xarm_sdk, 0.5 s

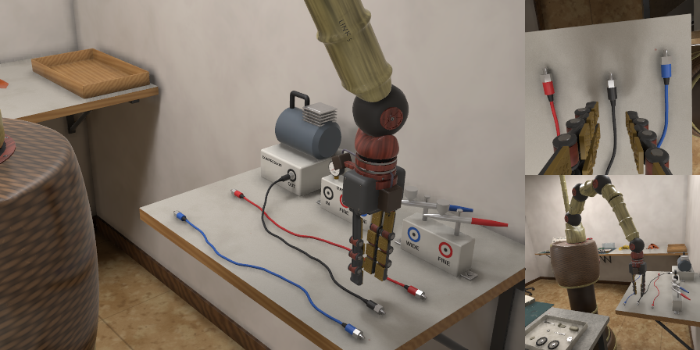R 409 -480 68, -1 1 -100, -85 52 1, 30. Base. Camera -552 -686 686, 84 34 -42, 38 -92 0
arm.set_servo_cartesian([408.6, -479.8, 68.4, 179.6, 0.1, -121.6])
arm.set_gripper_position(193)
base.move(0.0, 0.0, 0.0)

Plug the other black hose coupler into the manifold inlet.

arm.set_servo_cartesian([400.4, -491.9, 28.5, 179.3, 0.2, -119.3])
base.move(0.1, -0.1, 0.0)
